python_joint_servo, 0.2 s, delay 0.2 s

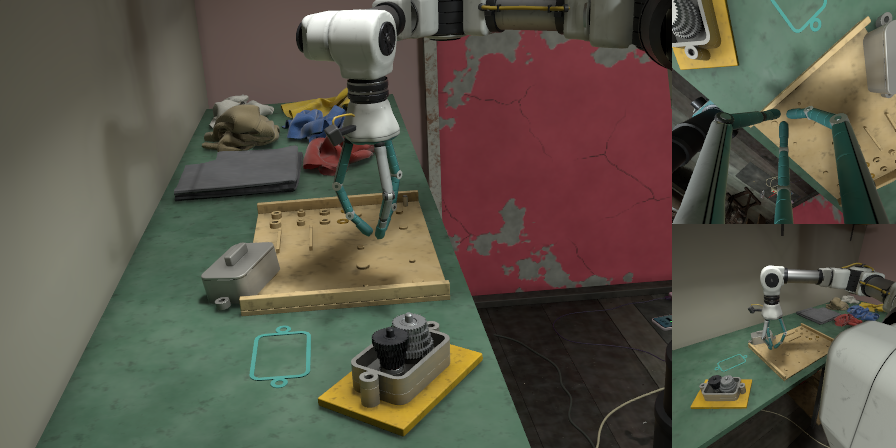R joints 94 37 -88 101 -90 92 -50, 499 -80 123, 0 0 -100, 39 -92 0, 11, tips 0 -13 199, 10 6 199, -11 6 198. Torso joints 313. Base. Camera 443 1108 608, 9 -93 -37, -99 -7 -8
arm.servo_j([1.643, 0.653, -1.538, 1.757, -1.566, 1.602, -0.871])
arm.gripper.move(0.011)
arm.move_thumb(0.000, -0.013, 0.199)
arm.move_index(0.010, 0.006, 0.199)
arm.move_middle(-0.011, 0.006, 0.198)
torso.move(0.313)
base.move(0.000, 0.000, 0.000)

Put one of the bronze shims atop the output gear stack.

arm.servo_j([1.621, 0.878, -1.541, 1.733, -1.588, 1.589, -1.023])
arm.gripper.move(0.016)
arm.move_thumb(0.000, -0.015, 0.200)
arm.move_index(0.012, 0.007, 0.199)
arm.move_middle(-0.013, 0.007, 0.199)
